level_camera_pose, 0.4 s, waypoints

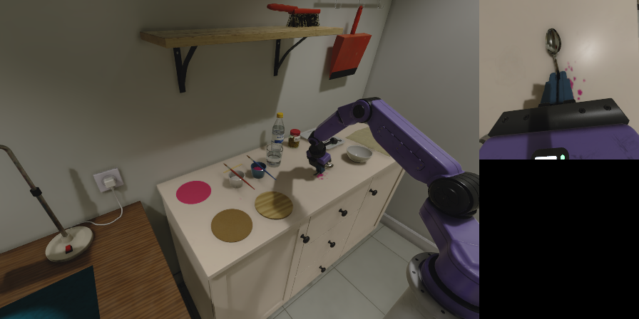R 383 627 856, 35 91 24, 57 0 -82, 7. Camera 646, 0 55 83, 100 0 0
R596657464535591524557500418007

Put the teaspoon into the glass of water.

R589640466514598516540509409006
